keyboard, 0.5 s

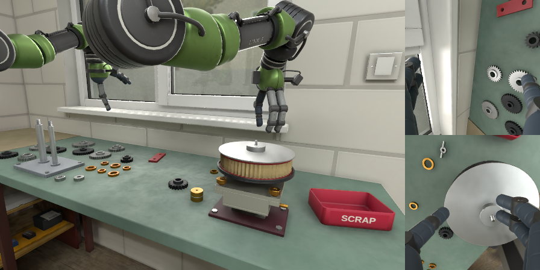R 170 88 574, 1 100 0, 18 0 -98, 61, tips 0 -40 145, 12 39 147, -12 39 147. L -348 27 915, 28 72 63, -32 69 -65, 126, tips 0 75 145, 12 -74 147, -12 -74 147. Base. Camera 315, 0 21 98, 100 -2 0

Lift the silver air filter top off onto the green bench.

R> a21 f18 s23 q9 x1
